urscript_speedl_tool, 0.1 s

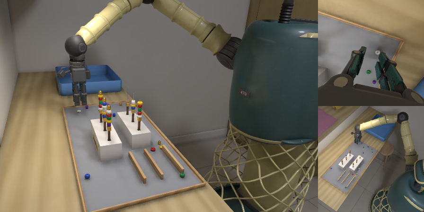R -323 420 1051, 1 100 0, -40 0 92, 37. Camera 499, 2 38 93, 100 -6 0

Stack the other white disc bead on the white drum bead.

speedl(in_tool([0.057, 0.065, 0.047, 0.00, 0.00, 0.00]), a=5)
rq_move(171)
